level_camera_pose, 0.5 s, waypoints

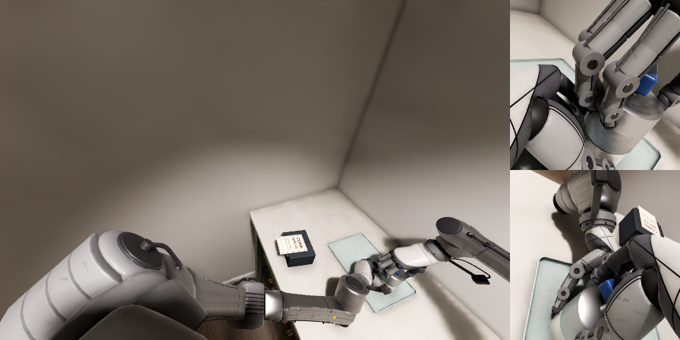R 498 661 271, 1 100 -1, -99 1 11, 52, tips 13 14 134, 25 78 135, 7 86 135, -12 79 131. L 493 723 285, 83 54 -14, -16 0 -99, 33, tips 13 -16 134, 17 -82 135, 7 -48 68, -11 -46 60. Base. Camera 752, 0 59 81, 100 0 0
R625665318501600499401501511052t500500500i500500500m500500500r500500500 L623681321583554486484500401033t500500500i500500500m500500500r500500500 B500500500

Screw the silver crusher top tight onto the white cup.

R623665319500600500454500589037t502537491i498480495m500487498r500495500 L623680321583554487484500401019t506464491i503535490r500501500
